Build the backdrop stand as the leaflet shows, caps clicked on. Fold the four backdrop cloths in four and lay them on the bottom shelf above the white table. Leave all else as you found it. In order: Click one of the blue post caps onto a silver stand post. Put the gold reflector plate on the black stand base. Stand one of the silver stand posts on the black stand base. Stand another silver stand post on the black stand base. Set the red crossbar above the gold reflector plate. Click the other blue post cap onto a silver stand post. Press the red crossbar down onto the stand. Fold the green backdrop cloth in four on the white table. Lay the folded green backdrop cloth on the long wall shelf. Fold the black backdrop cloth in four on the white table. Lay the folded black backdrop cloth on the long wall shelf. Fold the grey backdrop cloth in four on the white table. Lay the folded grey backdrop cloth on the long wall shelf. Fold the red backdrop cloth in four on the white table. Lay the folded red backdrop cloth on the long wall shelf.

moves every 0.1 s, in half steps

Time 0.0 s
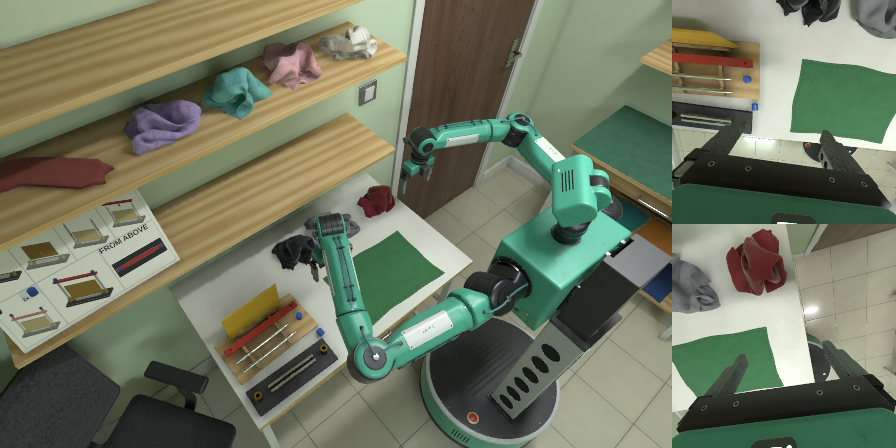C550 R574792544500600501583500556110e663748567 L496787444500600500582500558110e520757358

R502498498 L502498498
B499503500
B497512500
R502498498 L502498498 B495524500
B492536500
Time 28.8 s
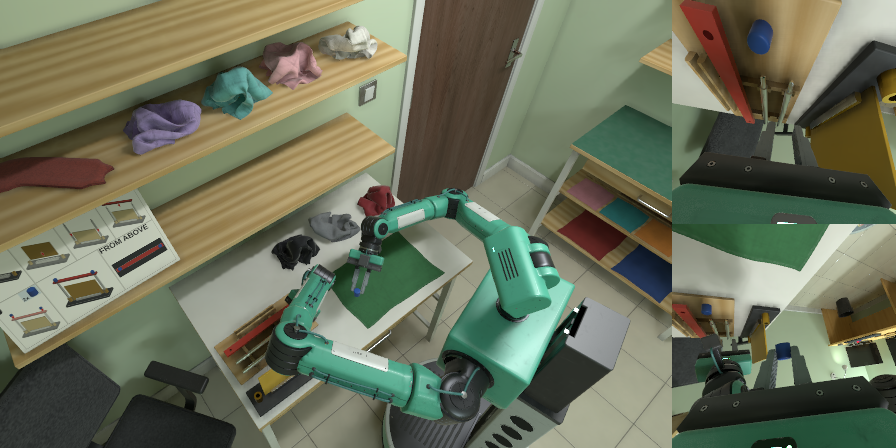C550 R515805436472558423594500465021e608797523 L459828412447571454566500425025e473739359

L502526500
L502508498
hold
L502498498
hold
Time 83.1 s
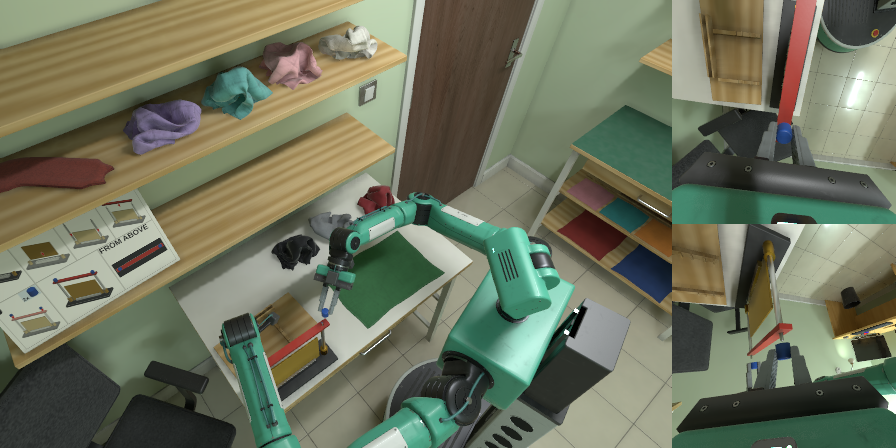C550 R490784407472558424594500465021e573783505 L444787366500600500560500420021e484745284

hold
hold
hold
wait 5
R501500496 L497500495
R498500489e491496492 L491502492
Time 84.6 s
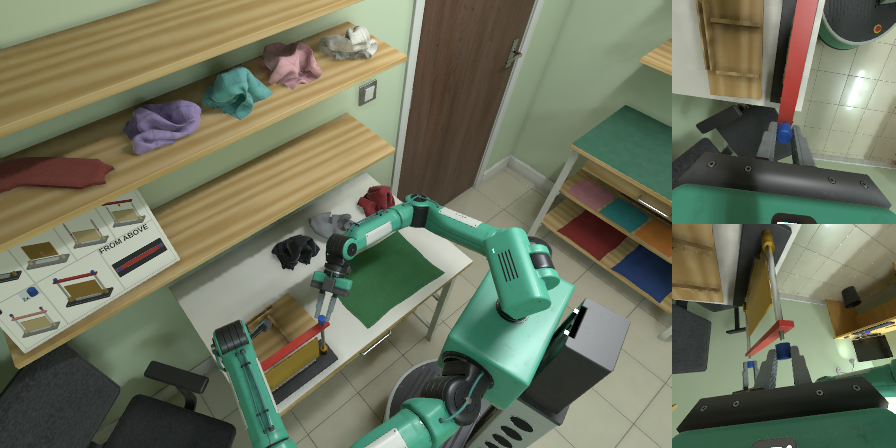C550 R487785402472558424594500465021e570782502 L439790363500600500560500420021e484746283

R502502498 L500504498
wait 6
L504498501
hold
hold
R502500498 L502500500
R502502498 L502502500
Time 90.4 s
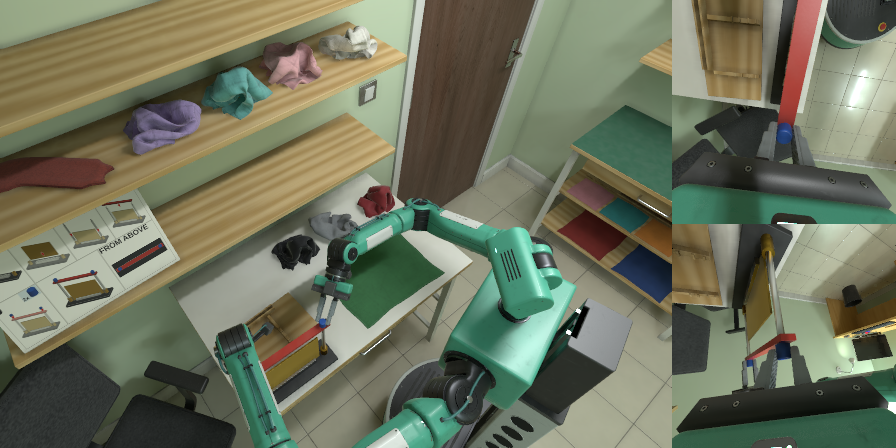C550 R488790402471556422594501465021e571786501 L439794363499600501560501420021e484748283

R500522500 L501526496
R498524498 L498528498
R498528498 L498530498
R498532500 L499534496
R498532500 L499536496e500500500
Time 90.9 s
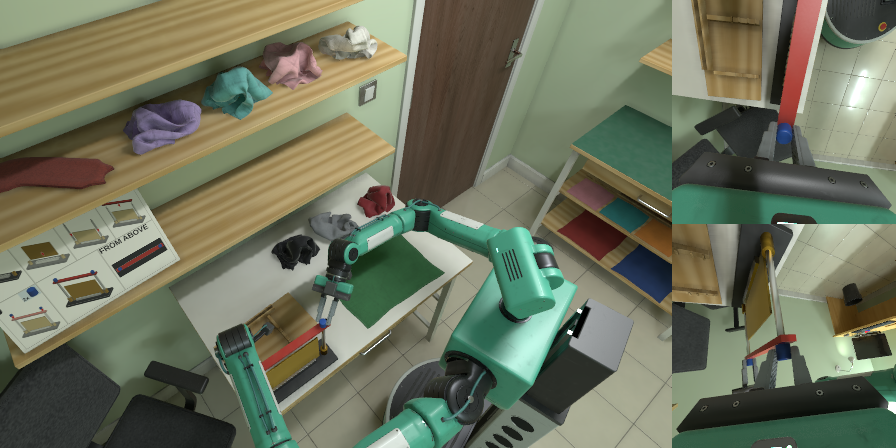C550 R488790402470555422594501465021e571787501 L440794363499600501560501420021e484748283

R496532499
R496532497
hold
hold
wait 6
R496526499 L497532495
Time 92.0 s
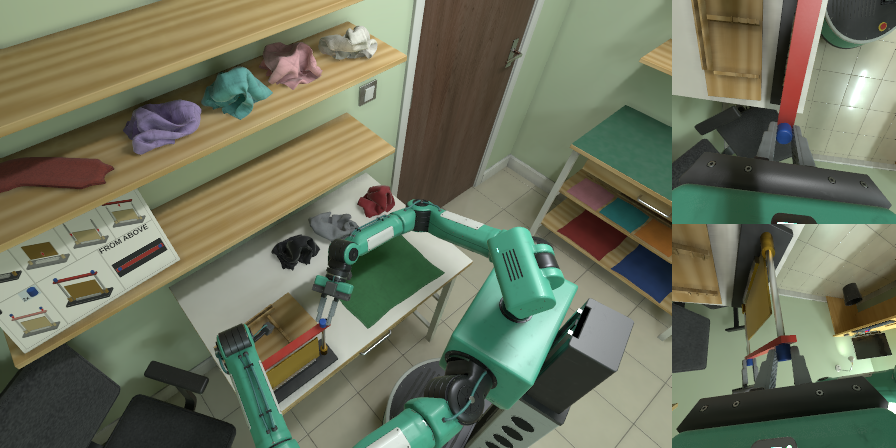C550 R488790402470554422594501465021e572788501 L440794363499600501560501420021e484747283

R496522497 L499526496
R498512498 L499514496
R498504498 L501504496
R500500498 L502500498
R504496499 L504496499
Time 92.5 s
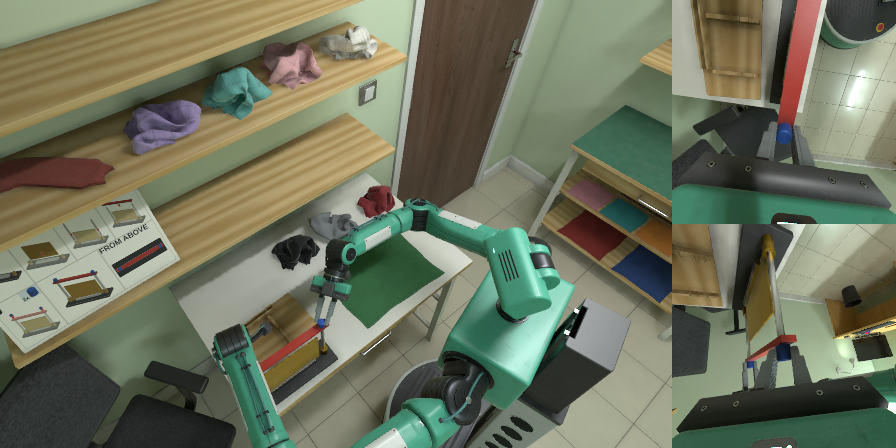C550 R487790401472557423594500465021e571786501 L439794363500600500560500420021e484747283

R506492501 L506492499
R506490501 L506490501
L504490501
R504496501 L504492501
hold
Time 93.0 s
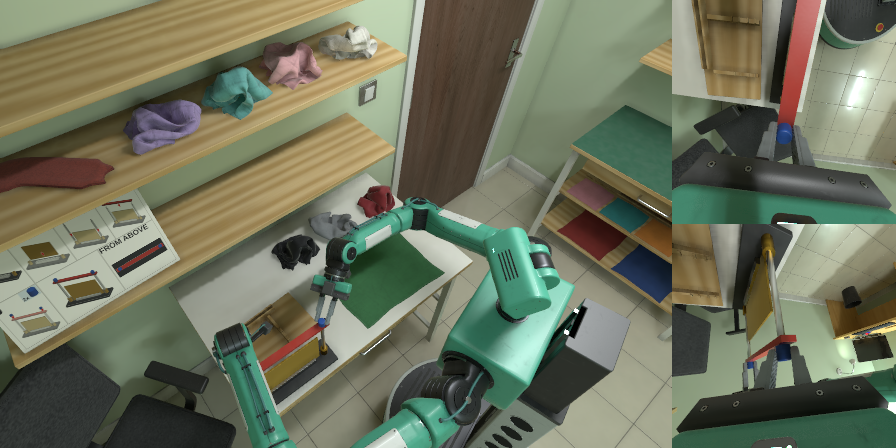C550 R487789401472557423594500465021e571785501 L439793363500600500560500420021e485747282

hold
R504498501
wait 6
L502498500
R504502501 L502500500
R504504501 L504502501
R504504501 L504504501
R504504501 L504504501
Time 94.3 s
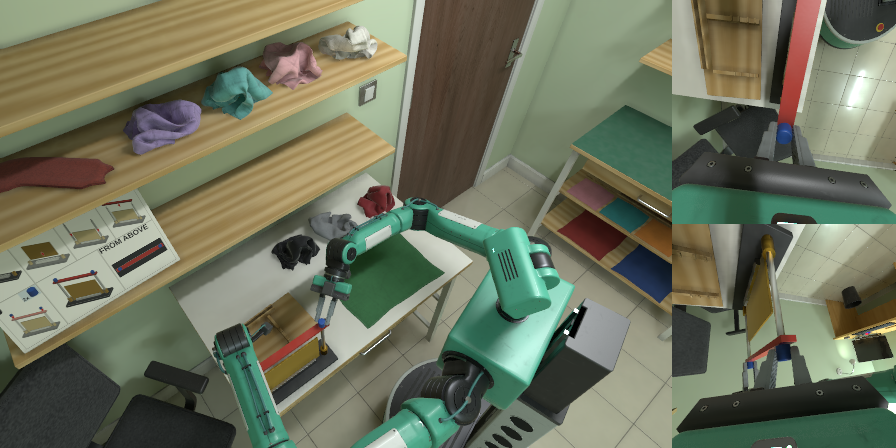C550 R487790401472557423594500465021e571785501 L439794363500600500560500420021e485747282

R504504501 L504504501
R504504501
L502502500
L502502500
hold
hold
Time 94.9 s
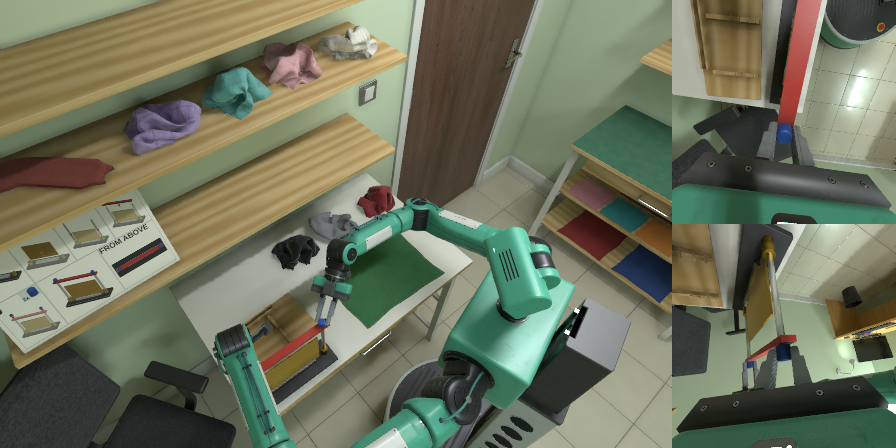C550 R487790401471557423594500465021e571786501 L439794363500600500560500420021e484747282

R502504498500500498524 L502502498500500500523
hold
R502502500
hold
R505492505 L504496501
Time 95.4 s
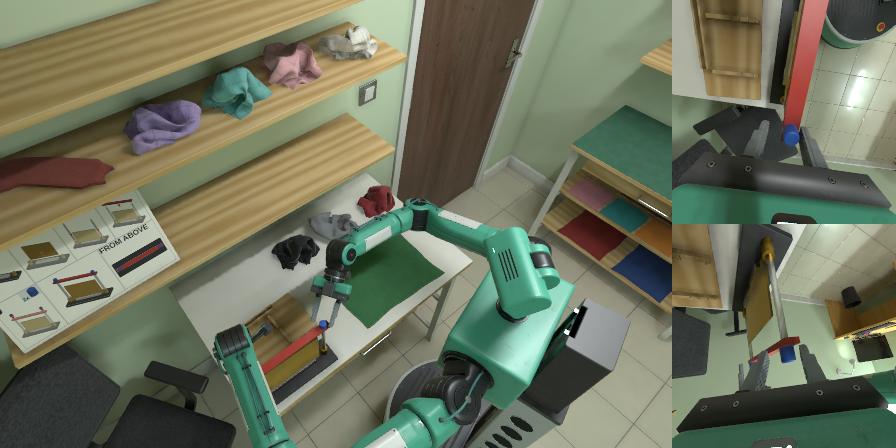C550 R487791401472557423594499465045e571786501 L439794363500600500560500420043e485748282

R508488512 L504484501
R511478520 L504468501
R515470531 L504454501
R523468543 L509450508
R531472554e532488534 L517450517
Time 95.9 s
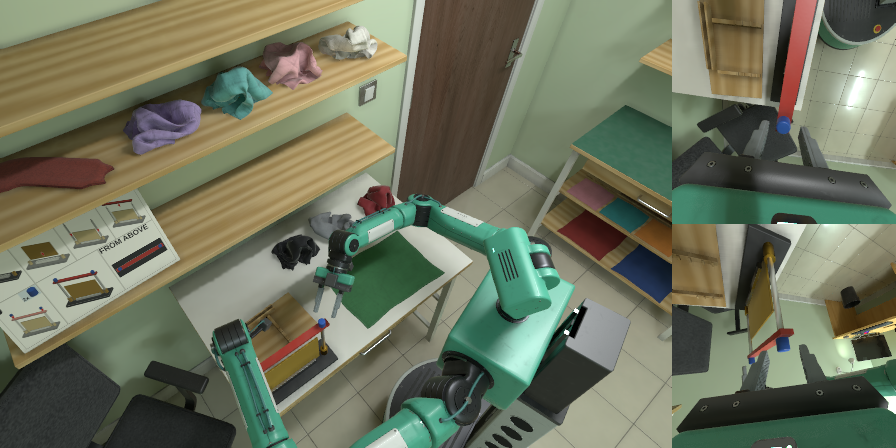C550 R489786406472557423594500465045e574784505 L439788363500600500560500420044e484746283

R537478564e545494543 L527454529
R546484571e551498544 L534458537
R545488567 L532464536
R535492553 L527470529e494478519
R523494531 L517482517
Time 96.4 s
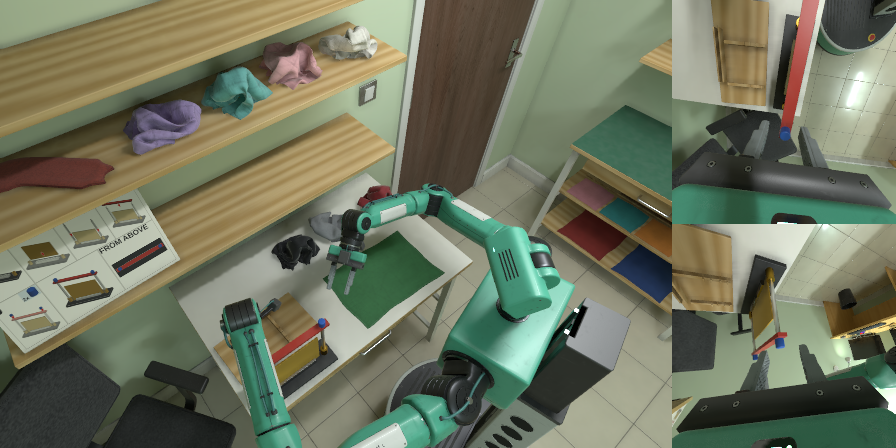C550 R500782424472557423594500465045e587783516 L446777371500600500560500420044e483741288

R510496512
L504498501
R502500500
hold
hold
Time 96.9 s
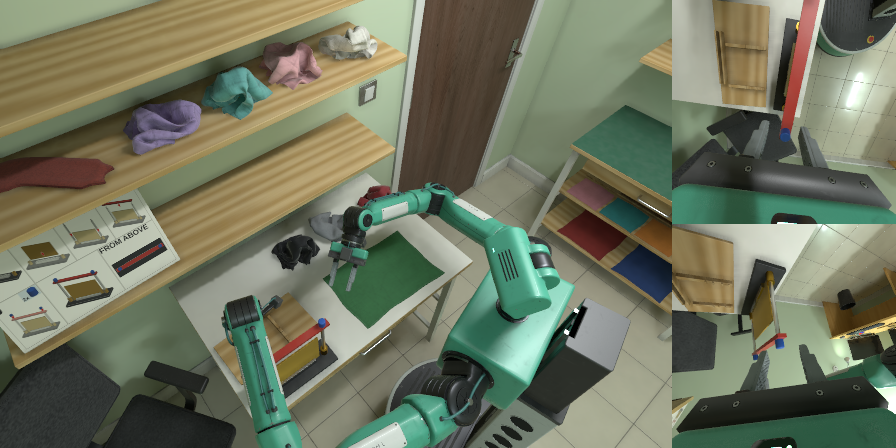C550 R501782426472557423594499465045e588783517 L447776372500600500560500420044e483740289

hold
hold
R504500501
hold
R504498501
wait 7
B500500491
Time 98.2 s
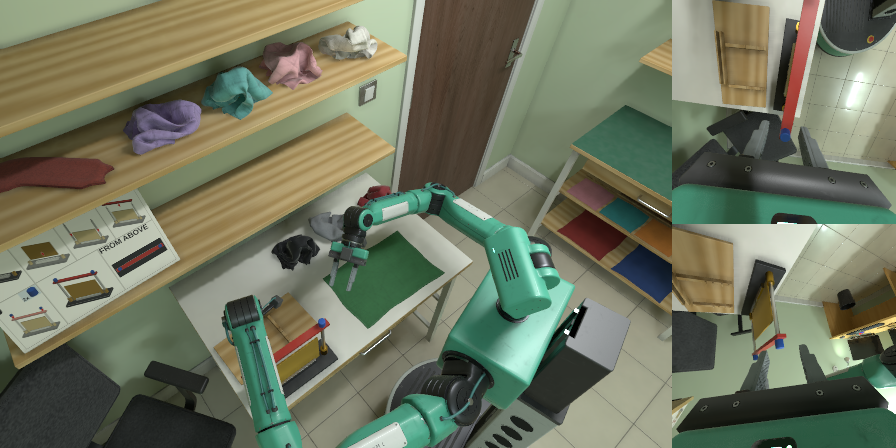C550 R501782426472557423594499465045e588783517 L447776372500600500560500420044e483740289

B500500474
B500500456
R505498505500500502500 B500500444
B500500439
R502498498 B500500442
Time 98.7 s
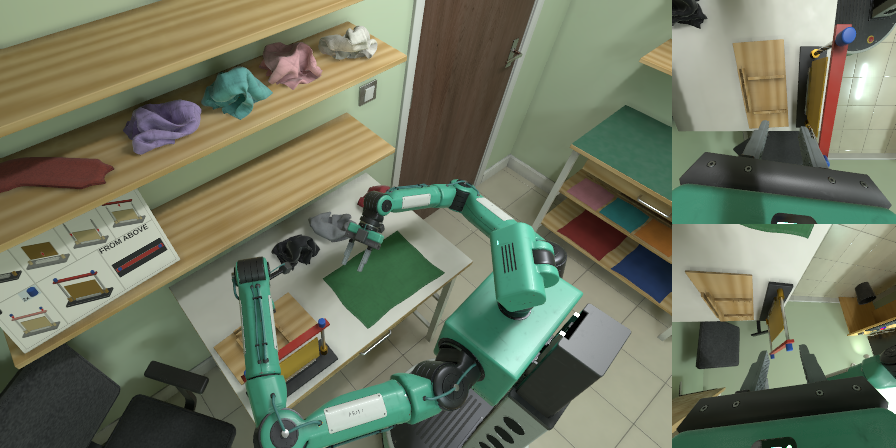C550 R510782444460557429587500451045e611784520 L449776400500600500547500411044e470740311

B500500454
B500500471
hold
hold
hold
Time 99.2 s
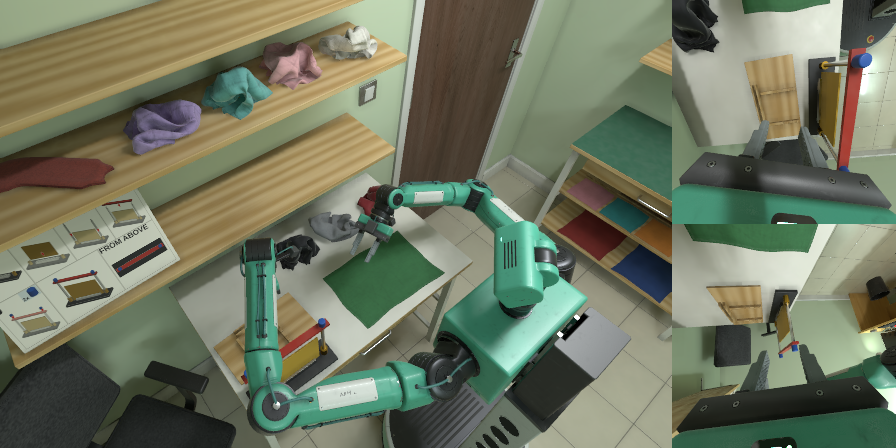C550 R517782453453557433582500443045e624783520 L451776415500600500538500408044e465740325

hold
hold
hold
L502498498
R502500498e500498498 L502500498e498494502
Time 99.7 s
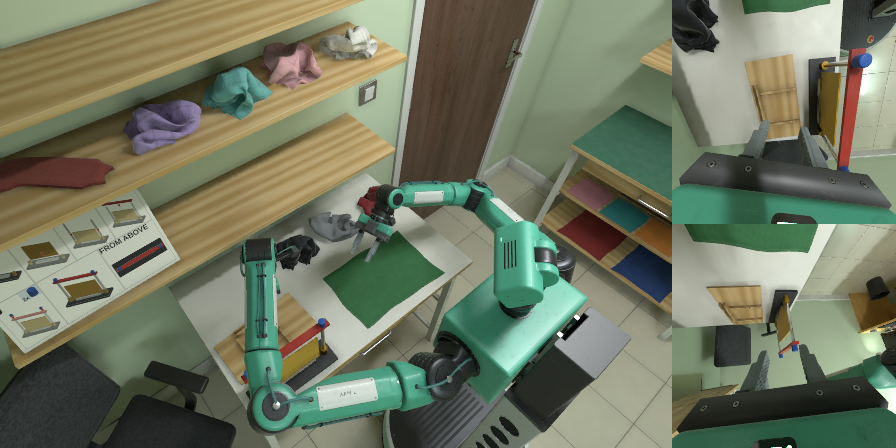C550 R517782454453557433582500443045e624784520 L451776415500600500538500408044e465740325

Re502494498 Le498488502
Re503492496 Le498484502
Re503492496 Le498482502
Re505488497 Le498478500
Re505486497 Le498476500
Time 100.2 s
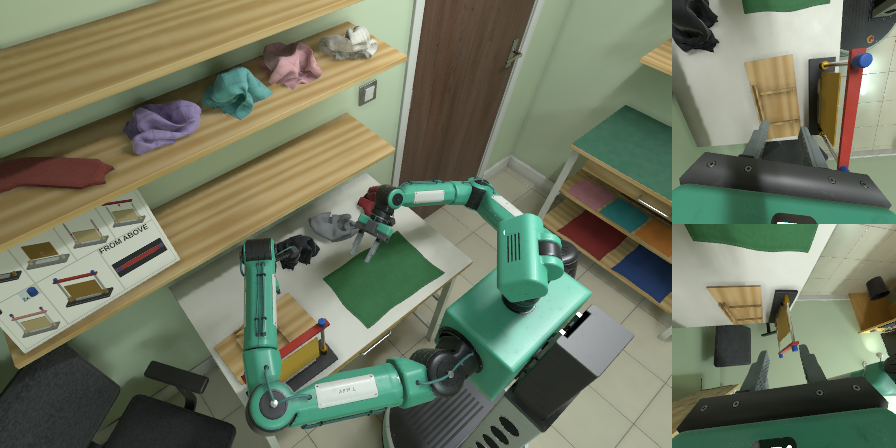C550 R517782454453557433582500443045e625781520 L451776415500600500538500408044e465736324

Re505484495 Le498474500
Re507482495 Le498470500
Re507482495 L502500498e498470502
Re505484493 Le498472502
R502498498e505482493 Le498470502
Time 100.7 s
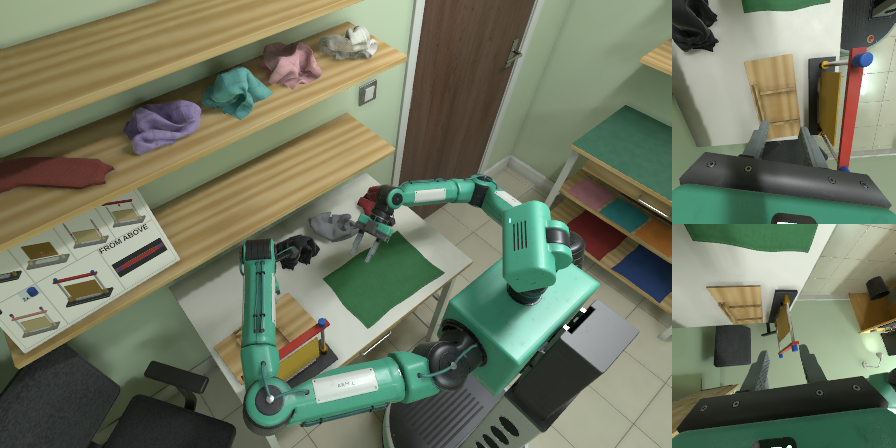C550 R517782454454557432582500443045e627776519 L451776415500600500538500408044e465728323

Re505480493 Le497468504
Re505480493 Le497468504
Re505480493 Le497468506
Re505480493 Le497468506
Re505482493 L502496500e497470506
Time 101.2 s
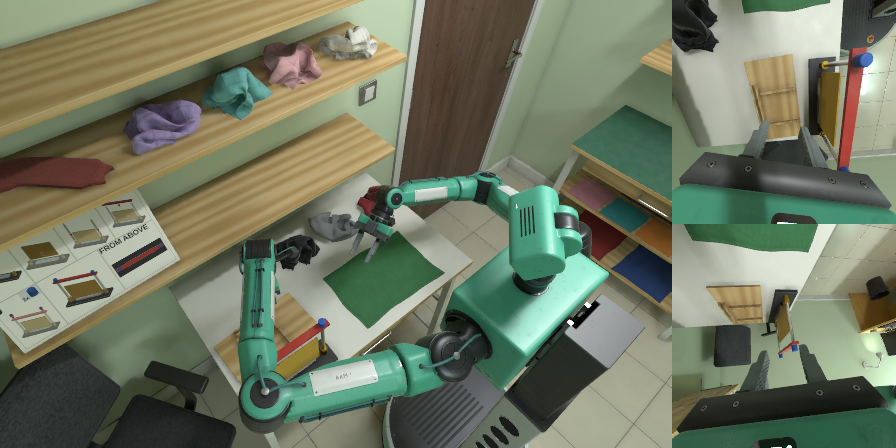C550 R517782453454557432582500443045e629771517 L451776415500600500538500408044e464720323

R504498499e503486494 Le497476506
Re503488496 Le497482506
R502496500e501490496 Le497486506
Re501494496
hold
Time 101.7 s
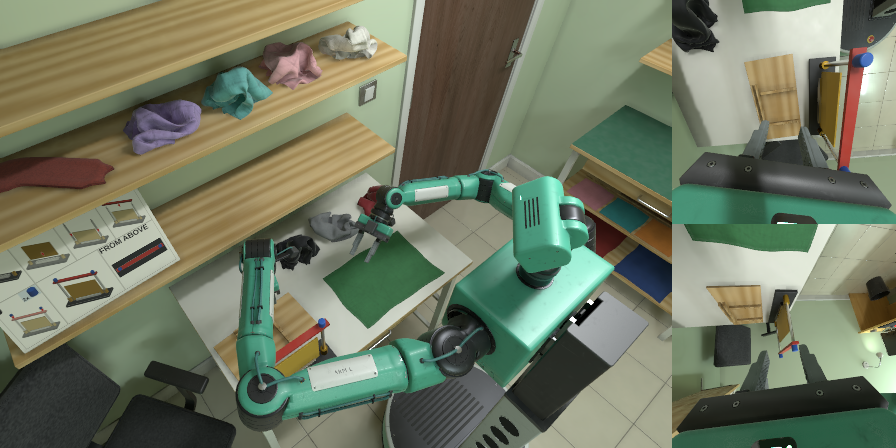C550 R517782453454557432582500443045e630767516 L451776415500600500538500408044e464715323

hold
hold
hold
R512498502506496503500 L511496504500498500500
R519502508511490504500 L519498508500496500500
R528506513517482505500 L530500514500494500500
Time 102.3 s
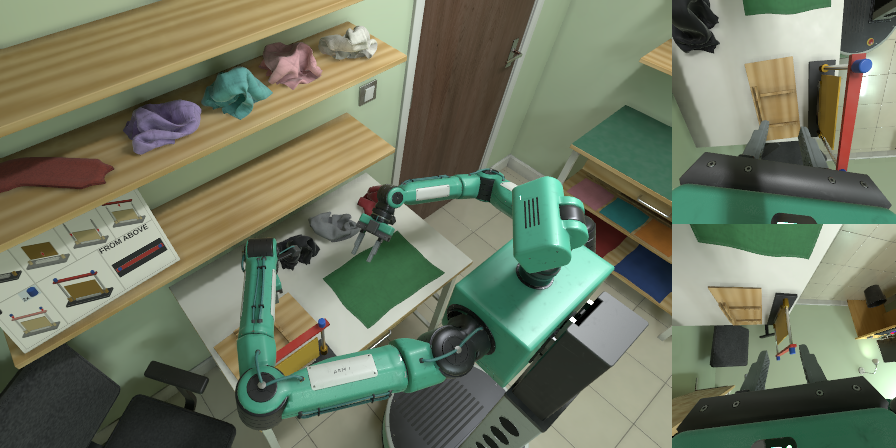C550 R519782455456560434585505447045e631767517 L453776416500600500540500408044e464715324

R534510516523478508500 L538500517500492500500
R536510517527476509500 L541500520500492500500
R536510517527476509497 L541502520500492502500
R535510519527476509500 L539502519500492500500e495490526
R535510519525476507500 L541502520500492500497e495488526
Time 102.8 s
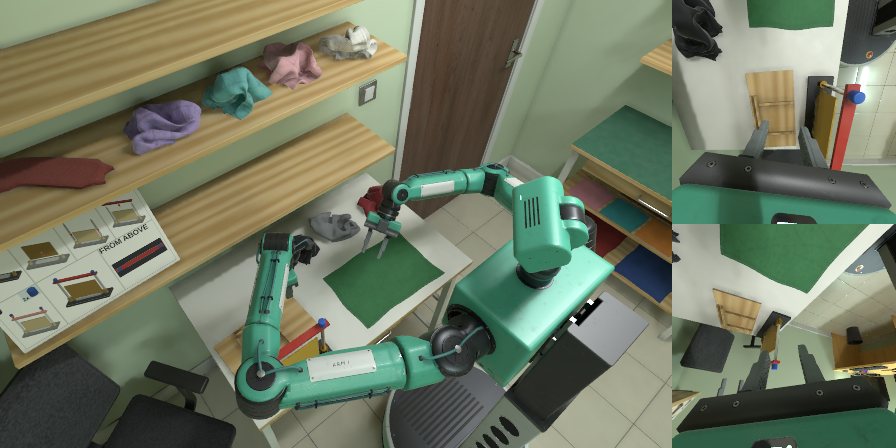C550 R527786459464572440593521470042e634763519 L463777421500600500547500412044e463714328

R535510519525476507500 L541500520500492500497e496488532
R535510519527476509500 L541502520500492500500
R537510519527476509500 L539502519500492500500
R535508519527476509500 L539500519500492500500
R535510521527476509500 L541502520500492500500
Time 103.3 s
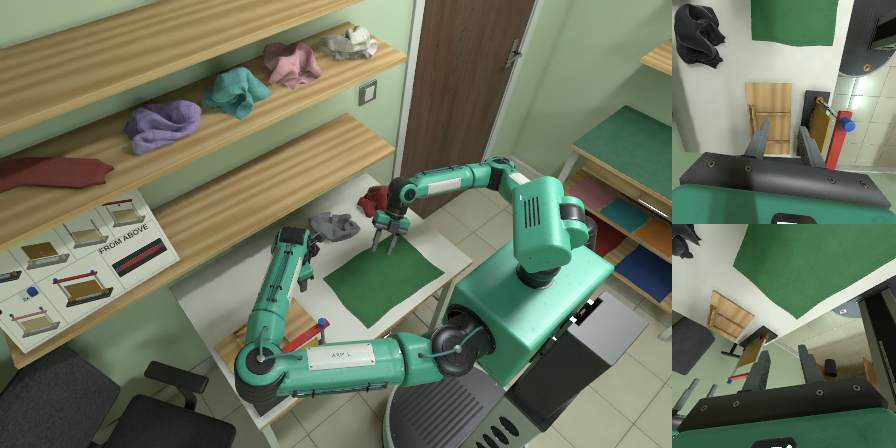C550 R536789465470582452594533497042e638758522 L473778427500600500553500415041e462712335

R533508520525476509500 L541502520500492500500
R533510518525476507500 L541502518500492500500
R533510518527476507500e517478509 L540504517500492500500
R534510516525476509500e519480508 L538506515500492500500
R534510516521474508500 L537508511500494500500
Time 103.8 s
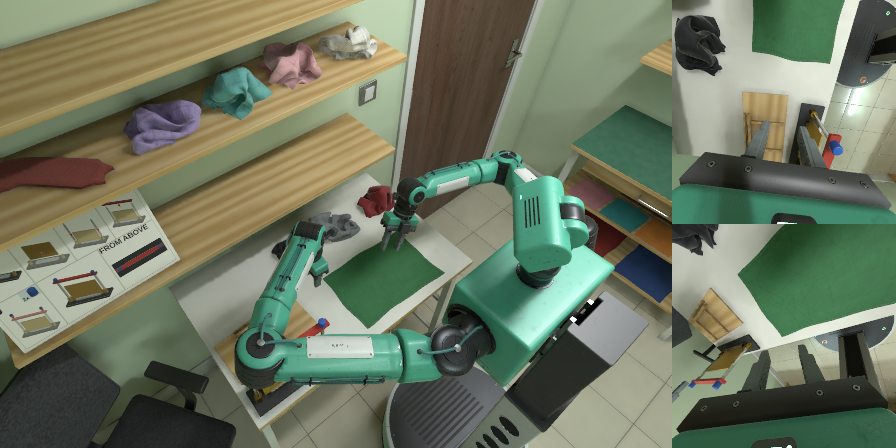C550 R544792470473590465589537526042e643753524 L483780431500600500559500420041e461711342

R534512512518470503500 L535512508
R533510510514468503500 L533514506
R533512508512466500500 L532516502
R533514506510466500500 L533516500
R531512506510464500500 L533518500e500496520
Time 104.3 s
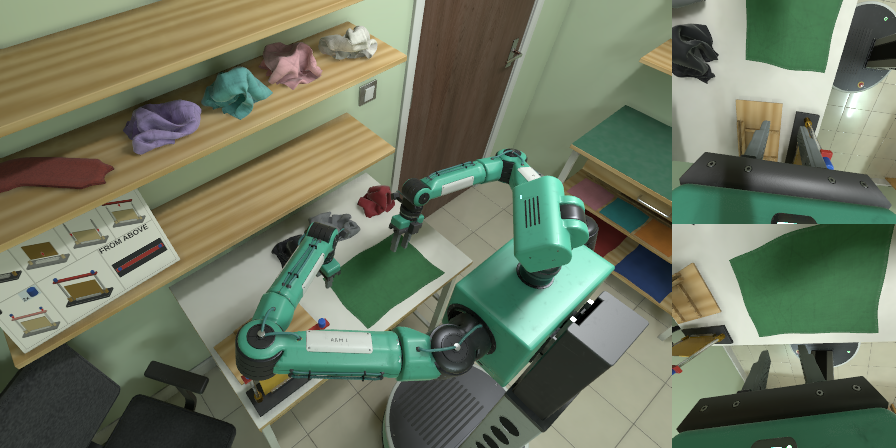C550 R551795472480593469578534552042e647752525 L490784432500600500560500420041e461712346

R531512508512464502500 L531518499e500498520
R531512508512466502500 L531518499
R533514508512466500500 L531518499
R531514506510466500500 L531518499
R531514508510466500500 L531518497
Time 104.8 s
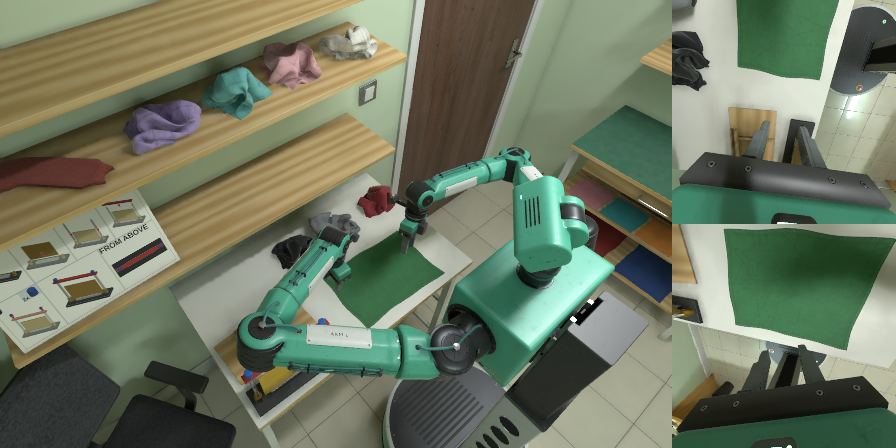C550 R559799474489596474557528577042e650751525 L498789433500600500560500420041e460712351

R531512508512466500500 L533520498
R531512508512466502500 L533518500
R531514508512466502500e510490502 L531518499
R531514508510466500500 L531518499
R529512507510466500500 L531518499
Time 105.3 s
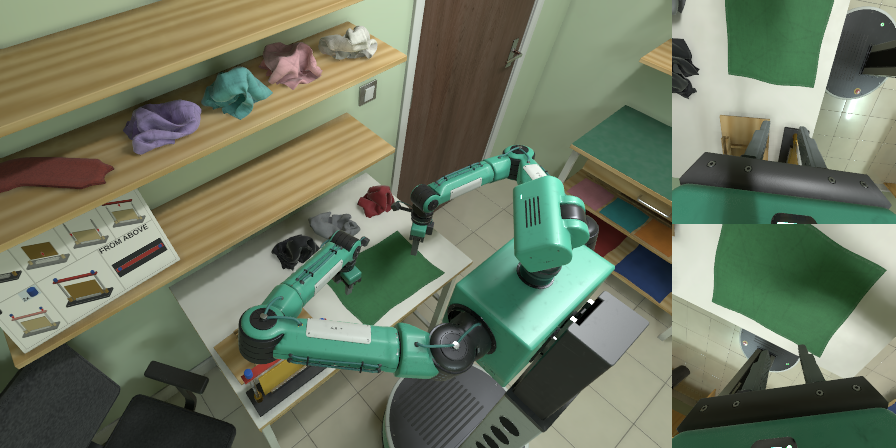C550 R568803477496598482527518595042e653749526 L506795433500600500560500420041e460714356

R529512507512466500500 L531520499
R531512508512466500500 L531520499
R531514510512466502500 L531518499
R529512507510464502500 L531518499
R529514507510464500500 L531518497e503504527
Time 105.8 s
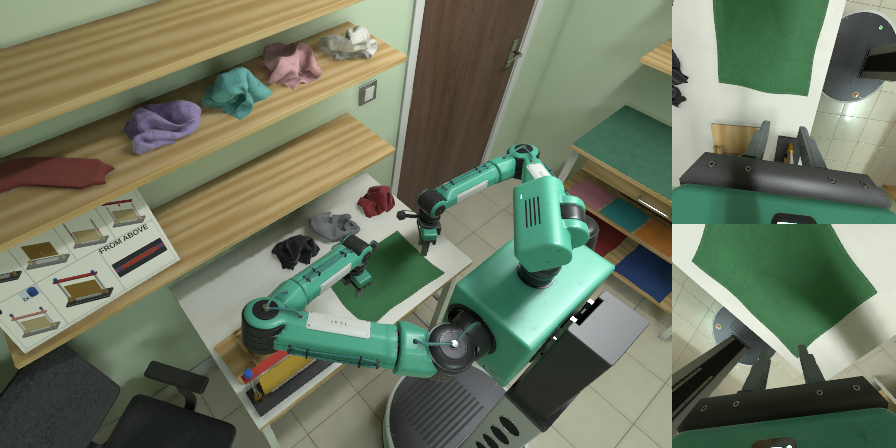C550 R575807479499600491495509600042e657748526 L514801433500600500560500420041e460716362

R531516508512466500500 L531522497
R531518510512468500500 L531524499
R533526508510466502500 L529536497
R535536506506466501500 L527548495
R542552506504468501500e534510494 L526568492
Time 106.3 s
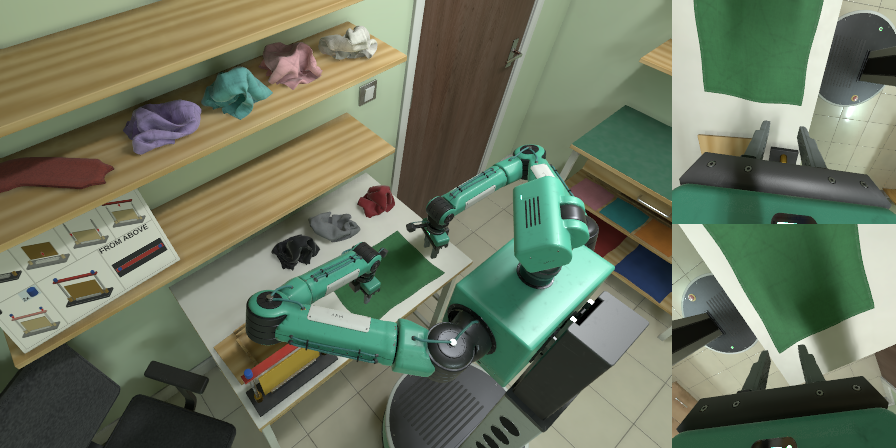C550 R583814482500600500465500594042e663749526 L521810433500600500560500420041e461721370

R546564506502468500500e540512493 L524584492
R548572507500468500500e544516492 L522592492
R546572506500470500500 L522590492
R538560503500474500500 L518574491500500502500
R528542501500482500500 L514554492e508534522
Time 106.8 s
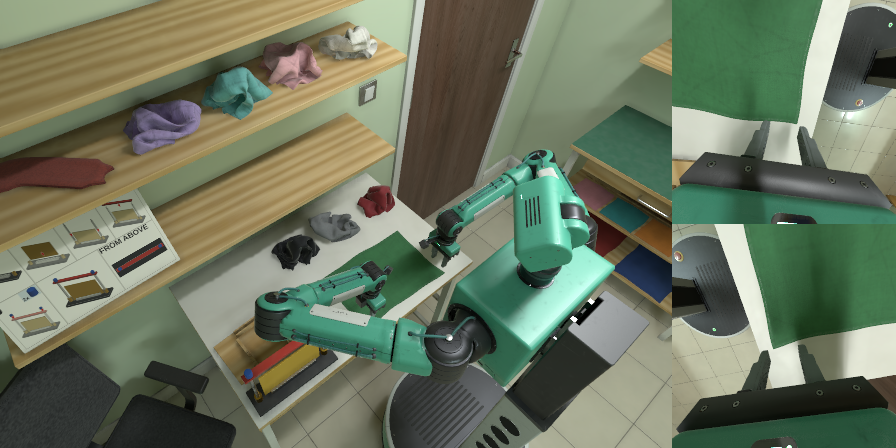C550 R594832484500600500442500581042e674753524 L526832431500600499560500420041e463735377

R514522501500490500500 L507528495e505512515
R506506499 Le501504504
hold
R500498498 L500498498
hold
hold
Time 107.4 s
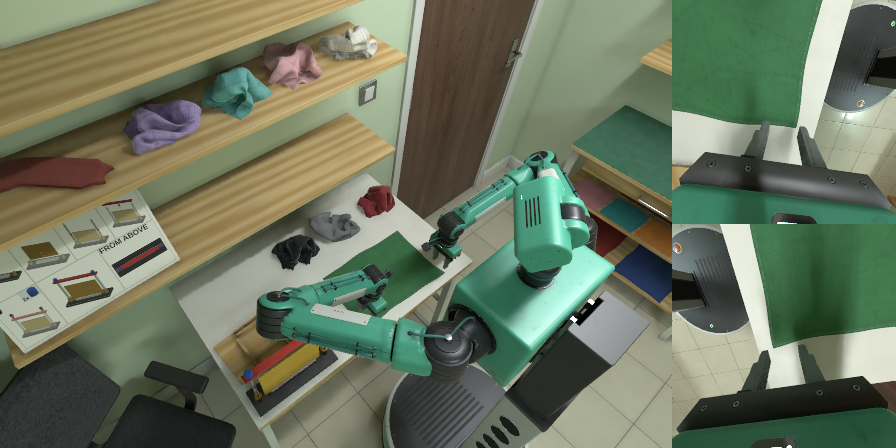C550 R595834484501600500440500580042e675754523 L527835431500600500560500420041e464737379

R498498498
L498498498
R498498498
hold
hold
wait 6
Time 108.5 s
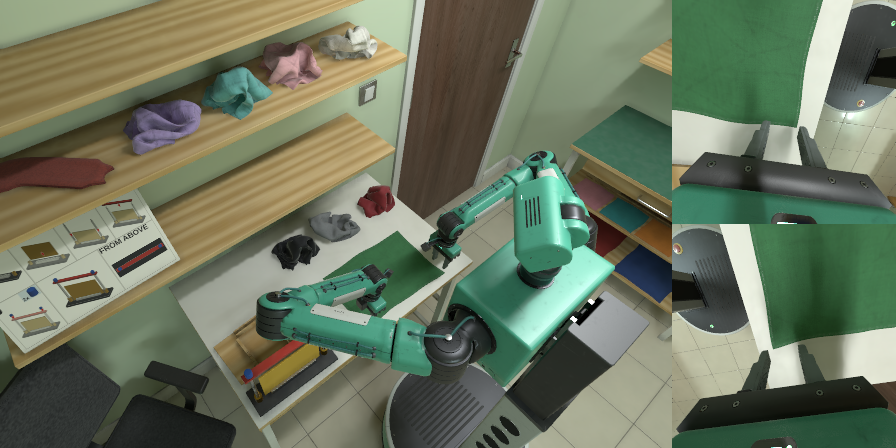C550 R595834484501600500440500580042e675754523 L527834431500600500560500420041e464736379

R500510498 L500510498
R500522498 L501524496
R500536500 L499538494
R498544502 L497546493
R498540500 L499540496
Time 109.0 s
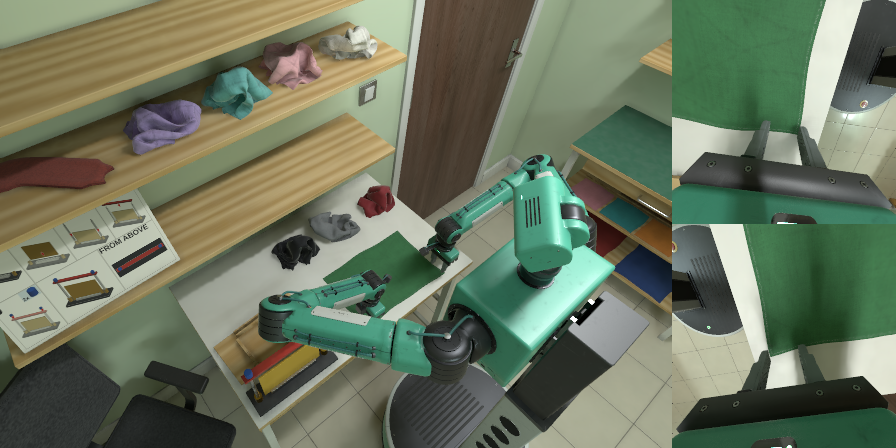C550 R595842484501600500440501580042e674757522 L526843430500600499560500420041e464741379

R500528498 L501528496
R500516498 L500518498
R502514498 L500514498
R500510498 L500510500
R500506498 L500506500500502500497
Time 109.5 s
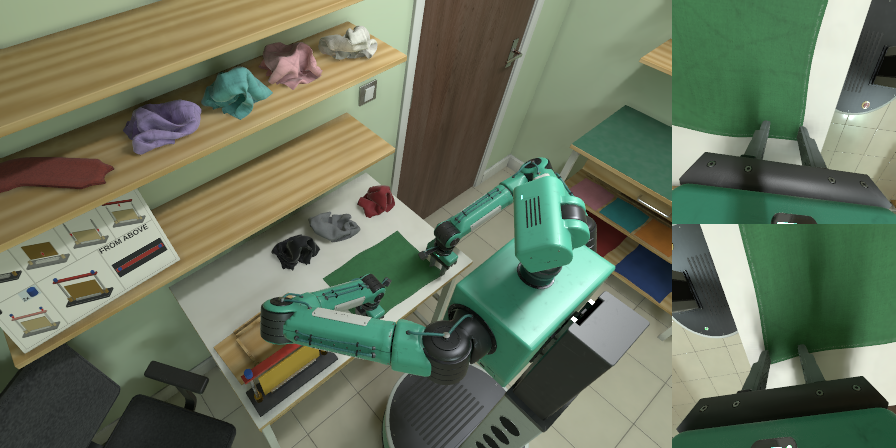C550 R595846484501600500440500580042e673760522 L526847430500600499560500420041e465744380

R500502500 L500506500500500500509
hold
R500500500500500500497
L500506498502500500500
Le503500507
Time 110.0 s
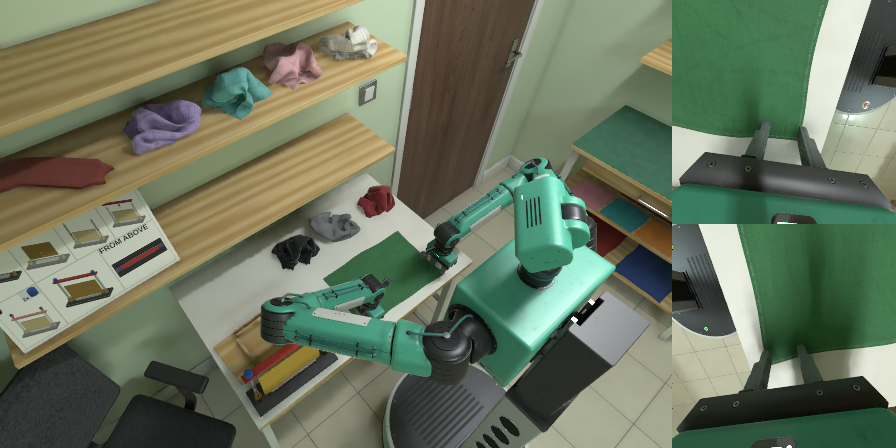C550 R595847484501600500440500580039e673760522 L526847430500600500560500420040e465745379

hold
hold
R500500498
R500502498
R500504498
R500506498 L500504498
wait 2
R500506500500500500497 L500504500500500500497
R500506500500500500492 L500504500500500500490
